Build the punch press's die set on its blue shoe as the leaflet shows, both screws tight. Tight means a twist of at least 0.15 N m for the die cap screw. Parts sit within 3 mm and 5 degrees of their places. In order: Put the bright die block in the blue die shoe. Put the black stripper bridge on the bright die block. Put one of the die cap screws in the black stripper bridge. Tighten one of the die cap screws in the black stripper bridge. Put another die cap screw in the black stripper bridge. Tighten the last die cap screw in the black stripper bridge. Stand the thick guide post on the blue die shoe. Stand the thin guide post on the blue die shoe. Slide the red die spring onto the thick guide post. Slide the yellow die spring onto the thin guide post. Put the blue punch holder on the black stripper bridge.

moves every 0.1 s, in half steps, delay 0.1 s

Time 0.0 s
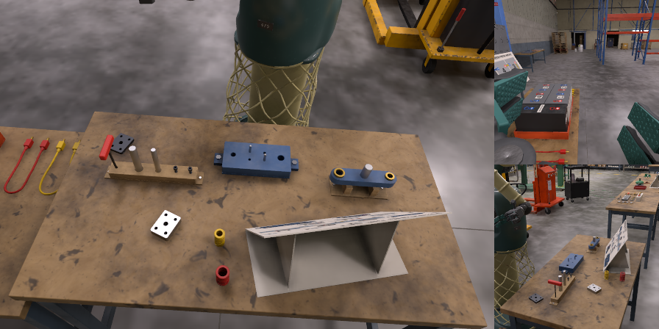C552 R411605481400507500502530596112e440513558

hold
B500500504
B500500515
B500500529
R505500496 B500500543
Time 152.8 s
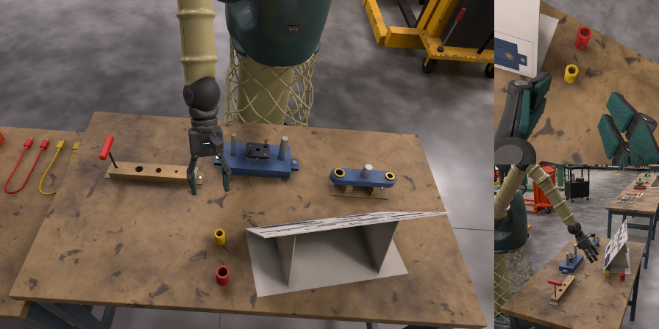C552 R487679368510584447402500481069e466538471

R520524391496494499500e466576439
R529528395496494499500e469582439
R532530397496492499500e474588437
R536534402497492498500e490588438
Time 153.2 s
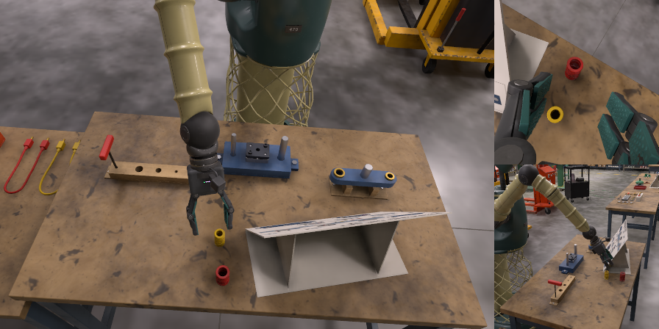C552 R491685344512583446403499476069e457557457

R540538411497494498500e500588442
R532538437e507568457
R525534462e513548470
R518518483497498498500e511524483
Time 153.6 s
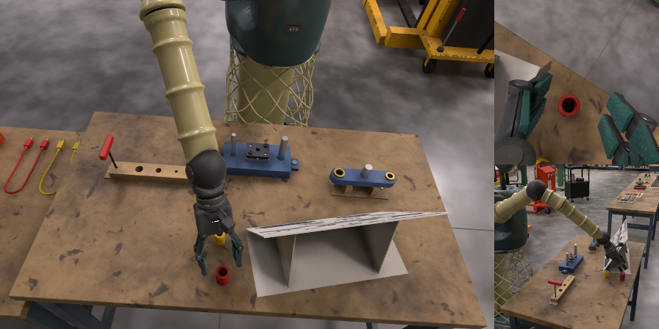C552 R496693327515583446404500473069e457573448

hold
hold
R506500502
hold
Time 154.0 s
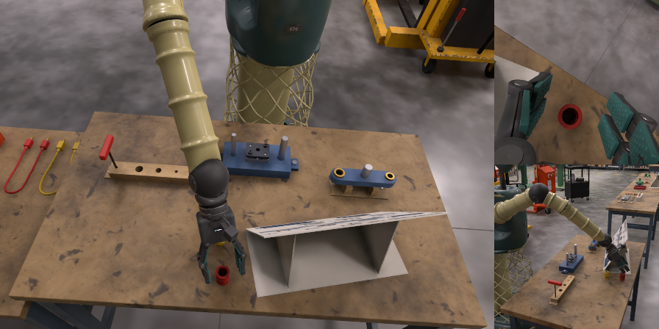C552 R498695326516582445404500472069e458573447

hold
R502500501
hold
hold
R502500501e493504500
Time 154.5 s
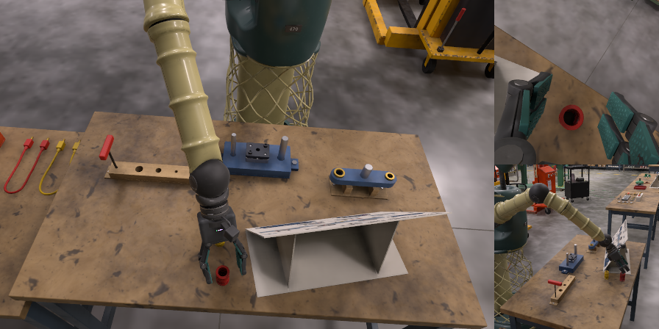C552 R498695326516582445404500472069e458573447

Re478514500
Re467522500
R500500500e456528502
Re453530502
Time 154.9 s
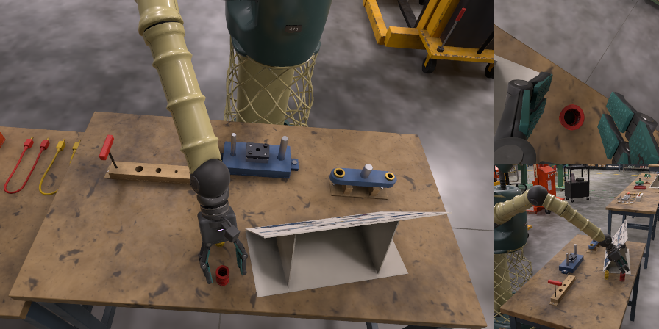C552 R499695326516582445404500472069e451577447

Re450536503
Re449540505
R502498501500498500500e447546503
R501500503e447550503
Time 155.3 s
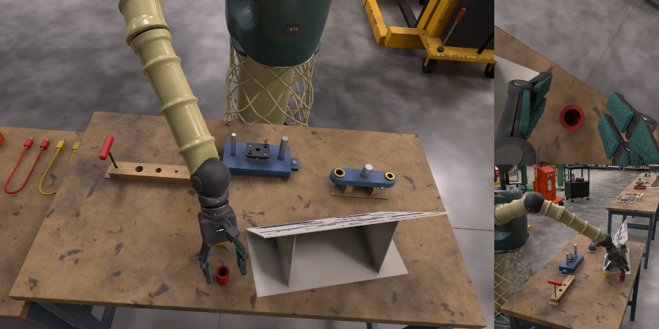C552 R499695326516582445404500472069e440586448

R500500500500500500500e451552506
R500500500e453556505
Re455558506
R499500502e458560506
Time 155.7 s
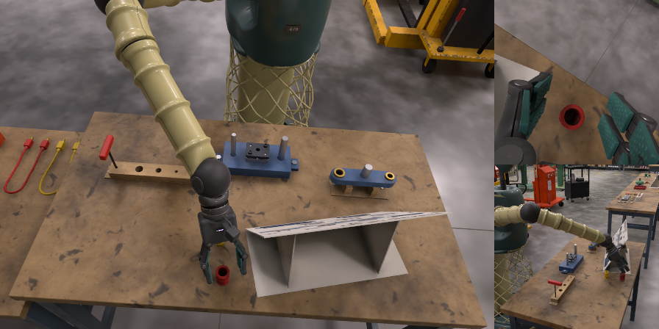C552 R499695326515582445404499472069e430598449

R502500501e462562506
Re468562505
Re471566505
Re475560505
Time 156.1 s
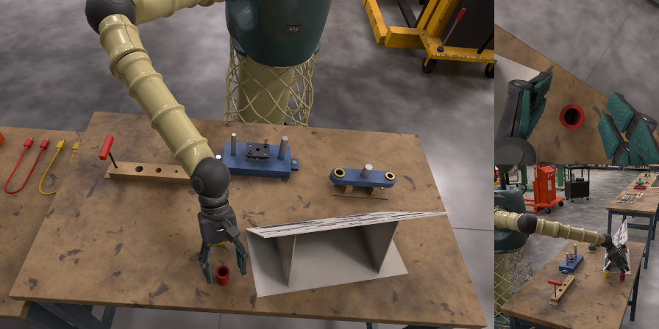C552 R499695325515582445404499472069e423612450

Re481558504
R499500502e486544503
Re494520501
hold
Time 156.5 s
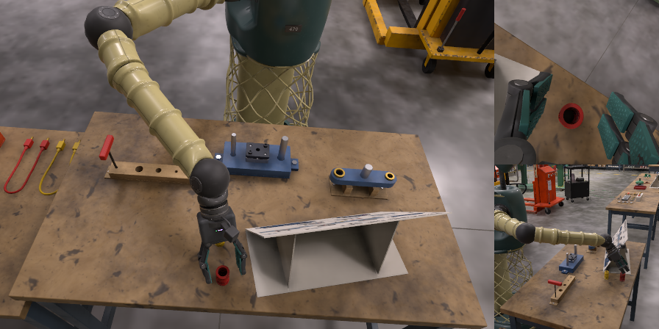C552 R498695326515582445404500472069e420621451

hold
hold
R499528502500500500487
R499554502
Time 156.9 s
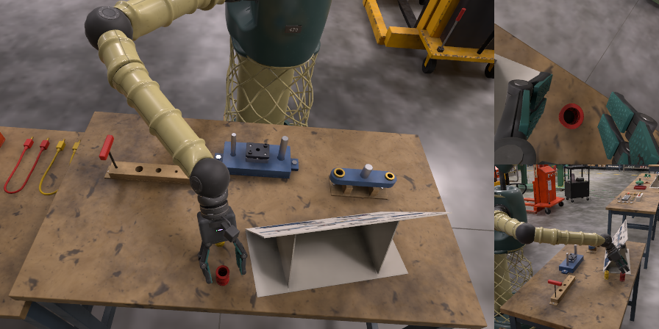C552 R498697326516582445404500472069e420621451

R499558502
R500544500
R502522501
hold
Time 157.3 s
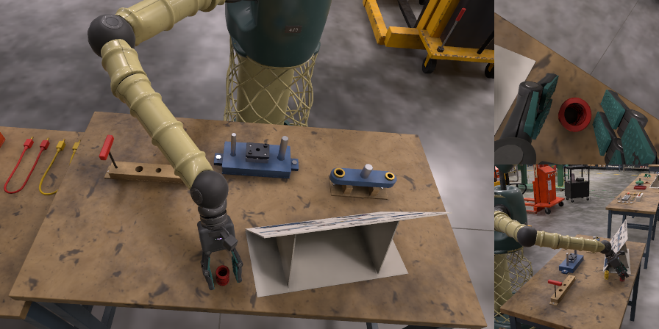C552 R498707326516582445404500472056e421625450

hold
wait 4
R499498502
hold
hold
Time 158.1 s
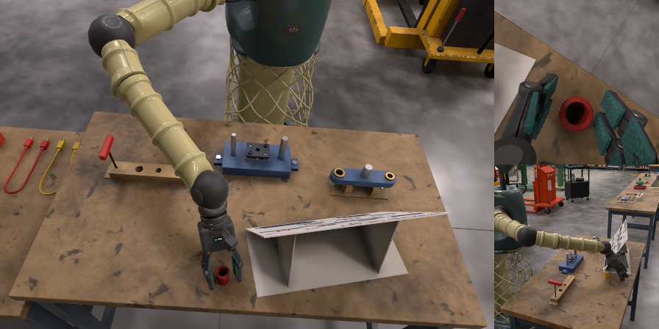C552 R498707326516582445404500472056e421625450

hold
R502498501500500500460
R502498501500500500460
R502498501500500500460
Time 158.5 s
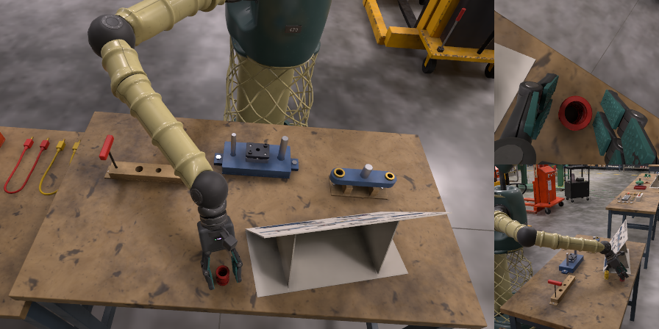C552 R498707326516582445404500472042e421625450

R502500501500500500466
hold
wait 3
R498470506
R495438518
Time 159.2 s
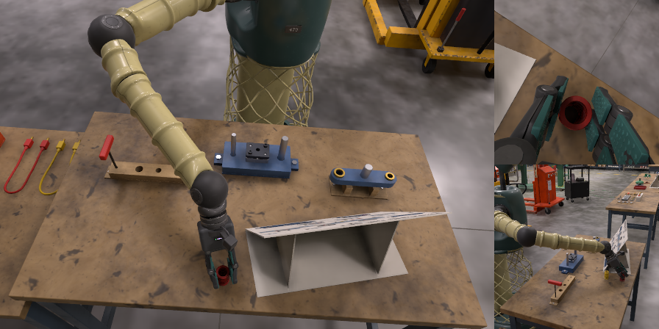C552 R498707326516582445404500472033e420624451

R488416543500498500500e457470532
R485414567
R487422580
R494432589502498501500
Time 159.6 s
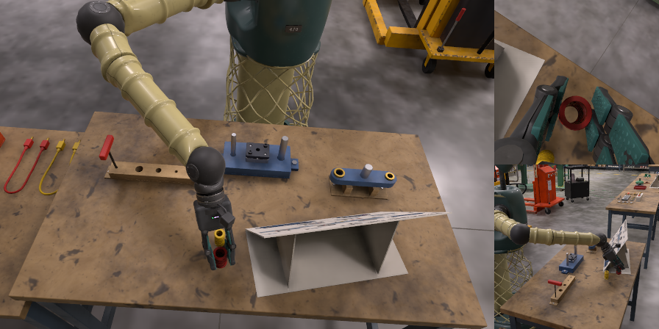C552 R495689337516582445404499471033e409617460

R503440598
R512446601503498499500
R521452603e460488543
R532456600
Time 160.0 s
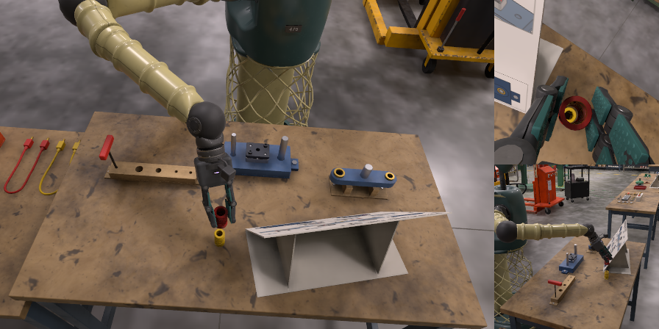C552 R496677358517582445405499470033e398612471

R543462598502498501500
R554466596502496501500
R562470594
R567474590
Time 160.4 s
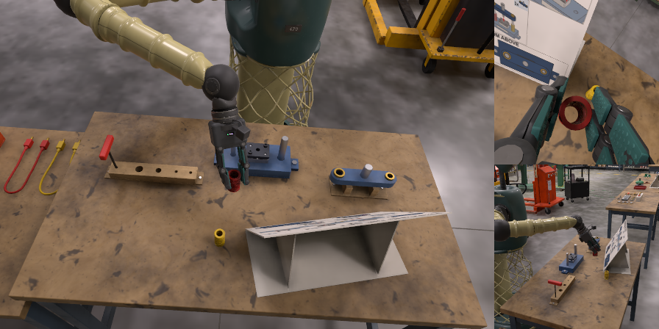C552 R506669380517582445405499469033e395608475

R575480586501498498500e521486483
R582482583e529484474
R587486579502498501500e541478463
R589488576502498501500
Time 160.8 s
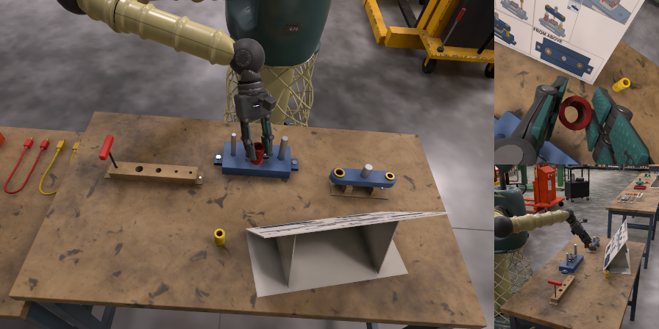C552 R525664400518582446405499468033e402604469

R588496570
R582502564
R565514550500498500500
R544520531
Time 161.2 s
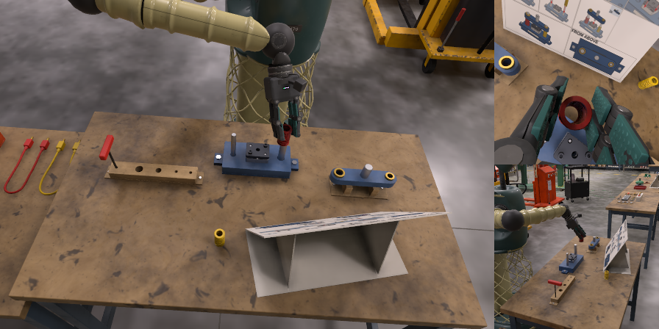C552 R541664413518582446405499467033e414599460

R521514516
hold
R502498501
hold
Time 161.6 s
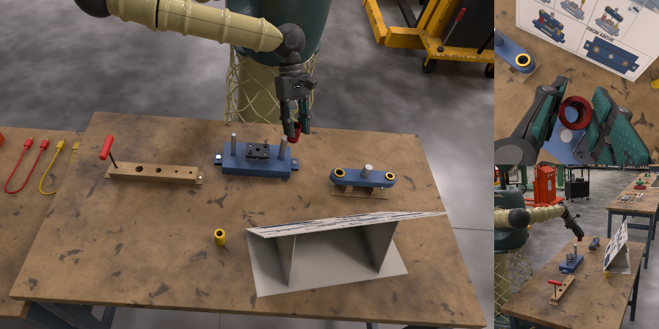C552 R545666416518582446406499467033e416599458

hold
hold
R488510518501500498500
R478520536e474522514
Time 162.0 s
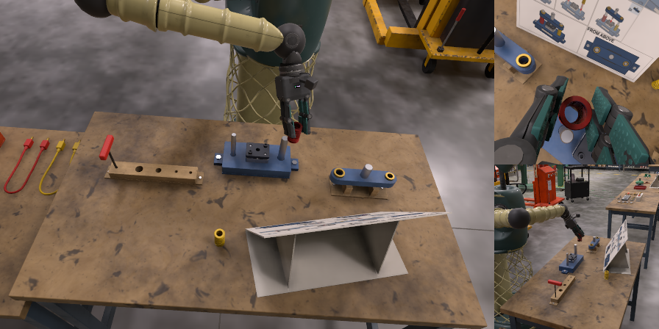C552 R545667416519582446406500467033e415599459

R480526534501500498500
R485528523503500499500
R493526510
R499522504
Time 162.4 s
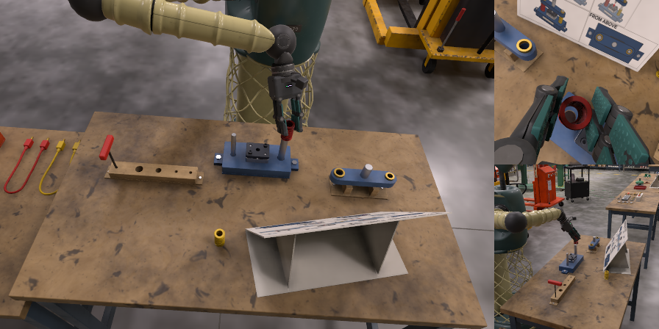C552 R540673422520583447406501467033e411604460

R499530502
R499540502
R500554500
R500564500
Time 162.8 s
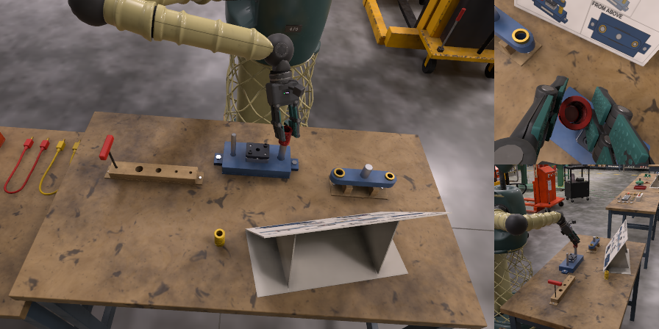C552 R540680422519583447406501467033e412608459

R502568501
R502562501e505540489
R501548503
R501534503
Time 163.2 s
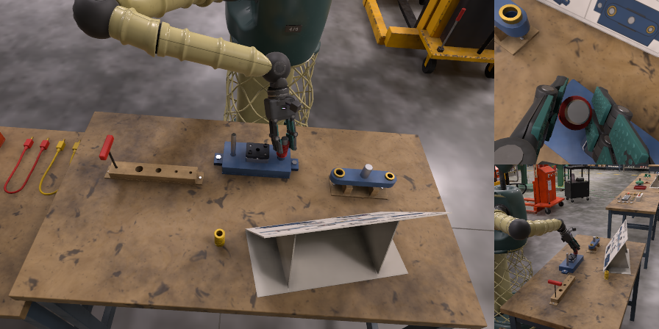C552 R540695423519583447406501467033e414616456

R502514501
hold
R500506500
hold
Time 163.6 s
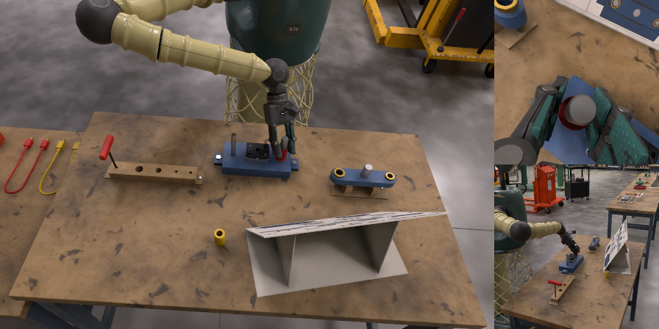C552 R540697423519582447406501467033e414617456

R500508500500500500513
hold
hold
hold
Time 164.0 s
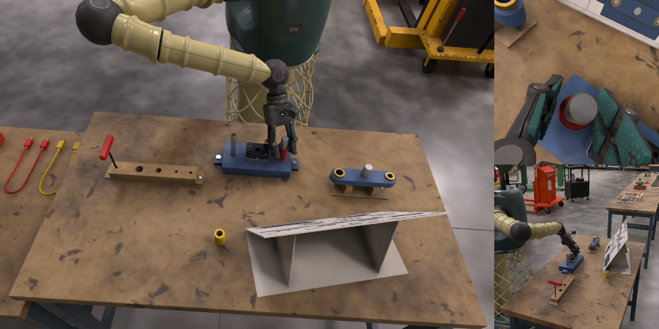C552 R540698422519582447406501467046e414617456

hold
hold
hold
R502466501
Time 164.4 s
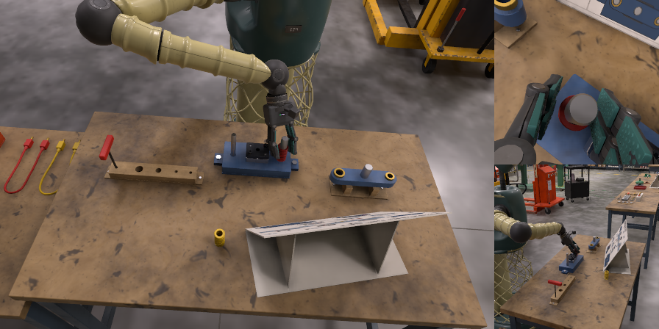C552 R540698423519582447406501467046e414617456

R502432501
R502412501
R497412498502500501500
R469430475502502501500e466474533
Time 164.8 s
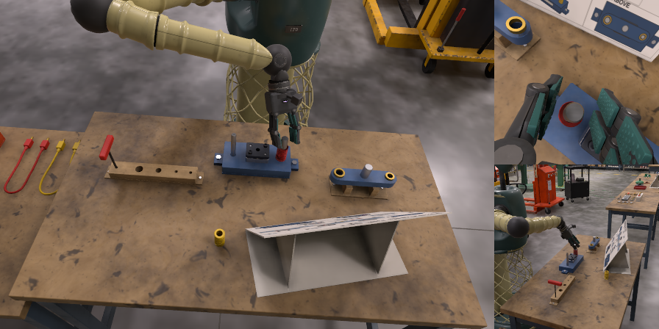C552 R540681422519582447406501467046e412607459

R438454452502506501517
R420478435500510500500
R415494425500510500500
R417502419500510500500
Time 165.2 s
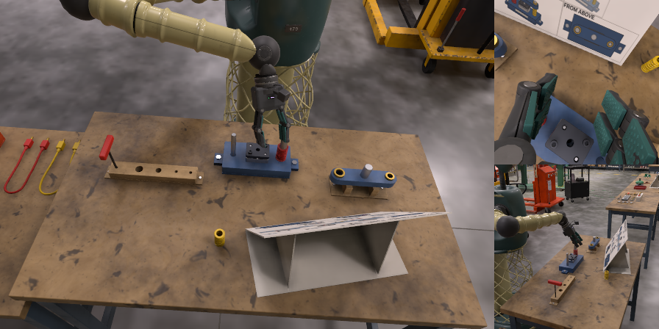C552 R524675409516583447404501472063e400607470

R421508416500512500500
R425514414499512502500e477518521
R428518409499512502500e485522512
R436522405499514502500
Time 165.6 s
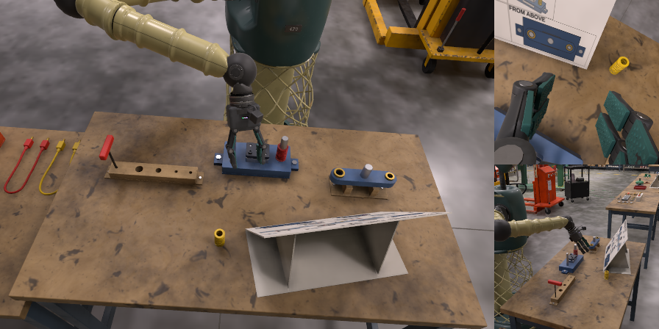C552 R507678390511583446402501481063e395611475

R446524404499514502500
R458530400499514502500
R468534397499514502500
R480540400499514502500
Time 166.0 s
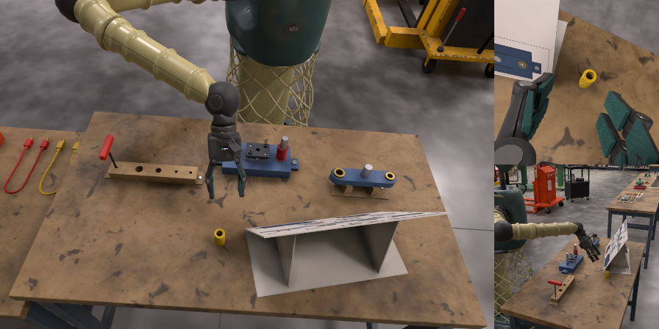C552 R496684368505584445400500491063e399613470

R490546407499514502500e546518452
R500544431499510502500e538522461
R505540460
R504522483497502501500
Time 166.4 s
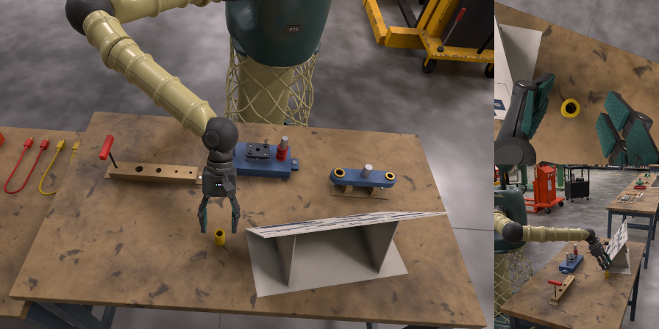C552 R494694352500584446400499498063e407616461

R505506496
hold
hold
hold
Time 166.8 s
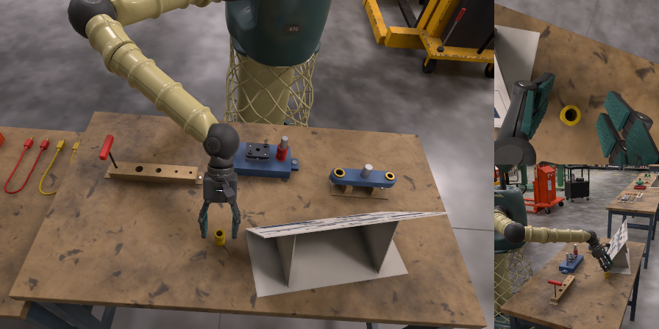C552 R494695351500584445400499499063e408617461

hold
R501528503500500500487
R499554504
R498558503
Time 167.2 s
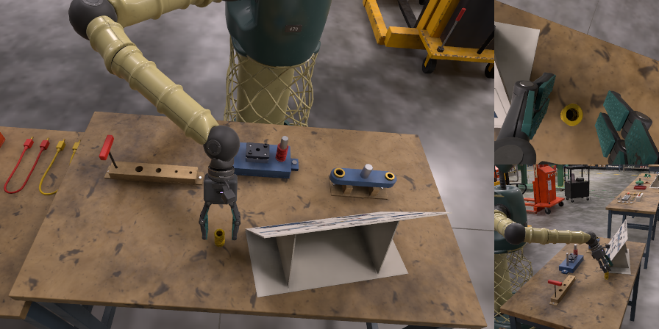C552 R494701352500584445400499499050e408619460

R499544502
R501524503
R502506501
hold
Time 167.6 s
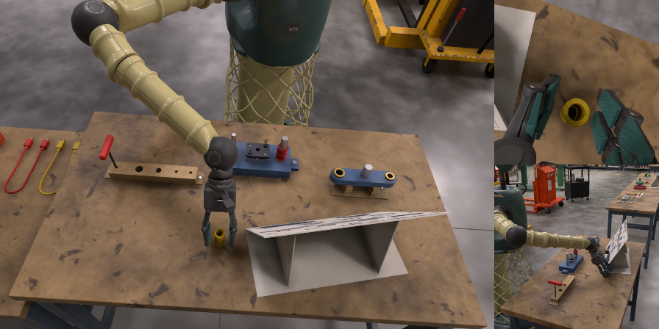C552 R494707352500584445400499499050e409621459

hold
R500498500500500500460
R500498500500500500460
R502498501500500500460
R502498501500500500461
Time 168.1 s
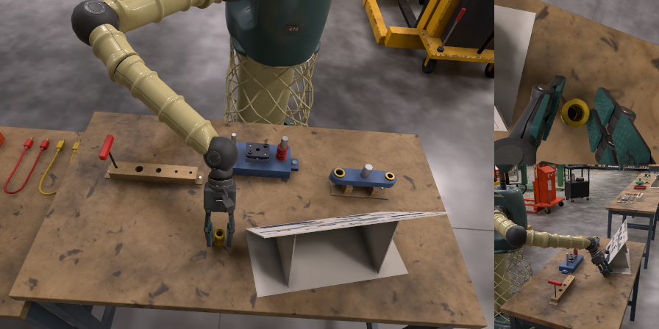C552 R494707352500584445400499499028e409621459

hold
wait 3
R503470517
R506440535
R509424563500498500500
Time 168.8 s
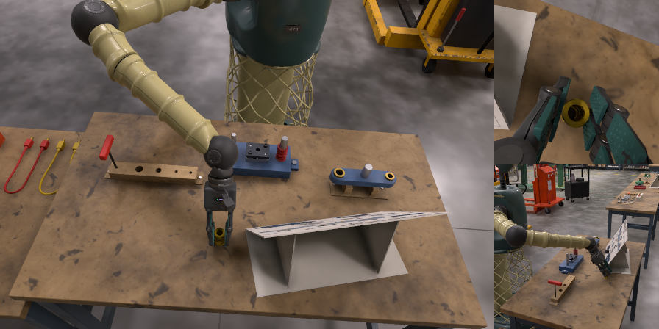C552 R494703354500583445400499499027e406618462

R514424584e458476542
R515426594502498501500e461480541
R514432598
R515434601503498499500
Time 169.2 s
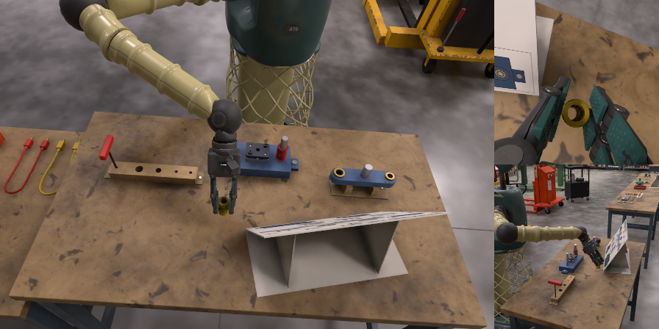C552 R497686372501583444400499497027e398613471

R515436604503496499500
R513438604
R514444605502498501500
R517450605e476488532
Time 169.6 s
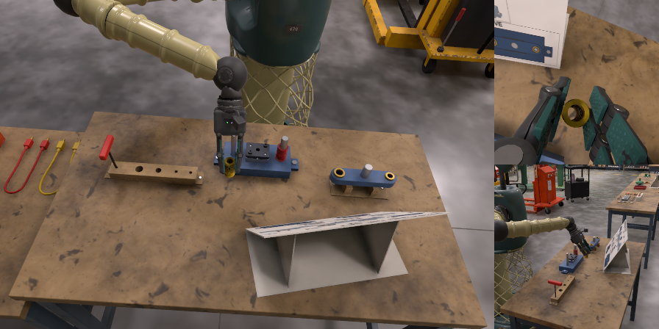C552 R500673395502583445400500495027e391608480

R517458600502498501500e480492527
R514478581
R510498557502498501500
R506506528
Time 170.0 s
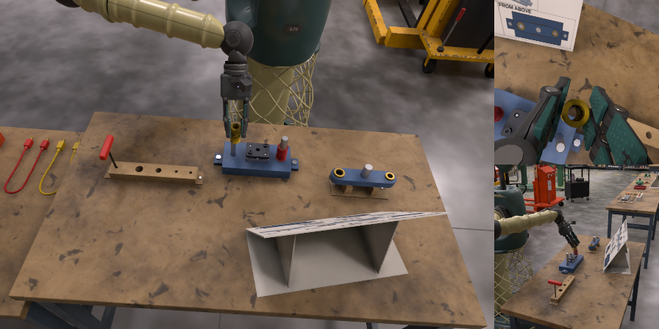C552 R503665414503583445400499494027e388607485

R502502508
hold
hold
R498510521
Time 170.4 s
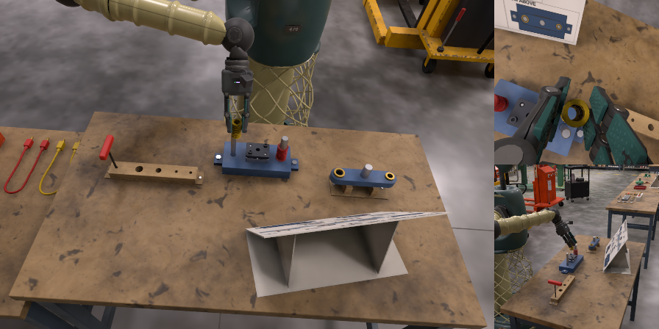C552 R503666417503584445400499494027e388607485

R492522538499500497500
R489528538
R493530529501498498500
R498528513
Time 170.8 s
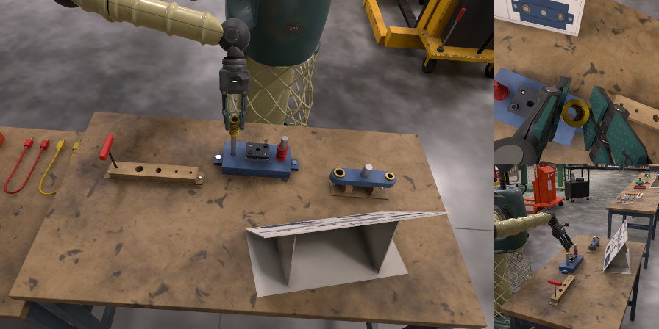C552 R501672424505583445400501493027e384611489

R501524503
R500530500
R499540502
R500554500
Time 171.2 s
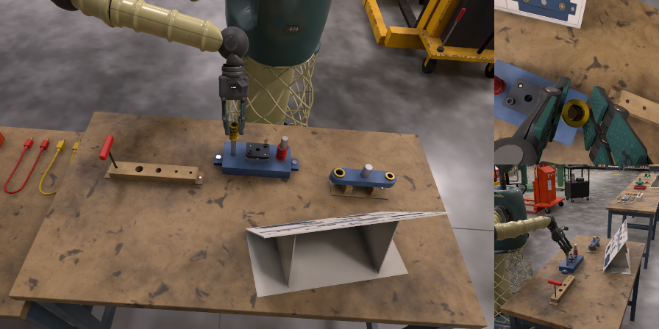C552 R501679424505584445400501493027e384613488

R500564500e505528489
R502566501e506530487
R502562501e505524489
R502548501e503520492
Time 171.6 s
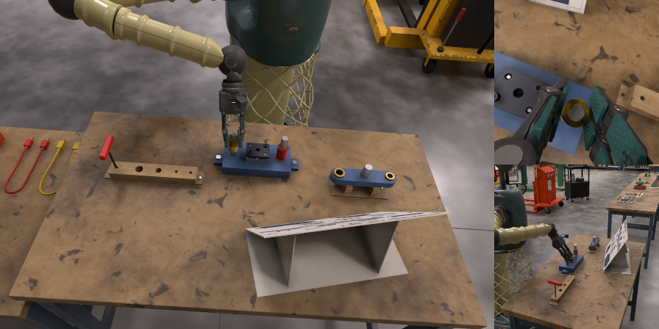C552 R501694424505584445400501493027e385619486

R502532501500500500500
R502516501
hold
hold
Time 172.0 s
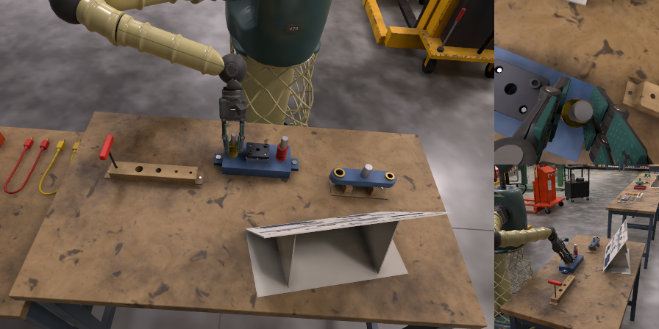C552 R501697424504583445400500493028e386621485

R502508501501500498513
hold
R500504500
hold
